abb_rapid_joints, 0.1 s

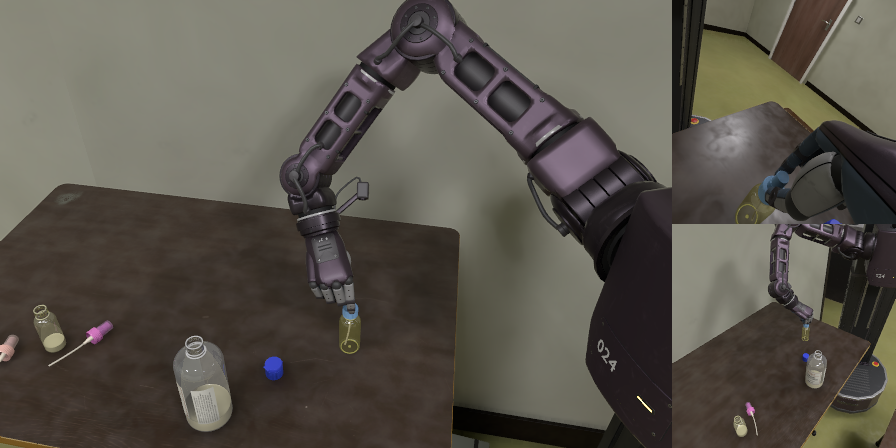R joints -38 123 -8 102 -11 54 71, 327 -311 102, -22 7 -97, 12 99 4, 3, tips 13 29 104, 13 51 106, 5 38 52, -8 35 48, -18 35 43. Torso joints 590. Camera 495 290 731, -19 -77 -61, -97 24 0
MoveAbsJ [-38.1,122.7,-8.0,102.3,-10.6,54.1,71.4], vmax, fine, tool0;
g_MoveTo 2.7;
Set_thumb [12.9,29.2,104.2];
Set_index [12.9,51.2,105.8];
Set_middle [5.3,37.9,52.3];
Set_ring [-8.3,35.2,47.5];
Set_little [-18.1,34.7,43.1];
Set_torso [590.5];

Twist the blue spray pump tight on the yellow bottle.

MoveAbsJ [-26.4,119.2,-22.2,109.3,0.2,39.1,80.8], vmax, fine, tool0;
g_MoveTo 0.0;
Set_thumb [13.3,42.1,100.1];
Set_index [15.0,36.8,100.9];
Set_middle [5.3,37.9,52.2];
Set_ring [-8.8,34.7,47.8];
Set_little [-17.4,33.9,43.9];
Set_torso [588.2];
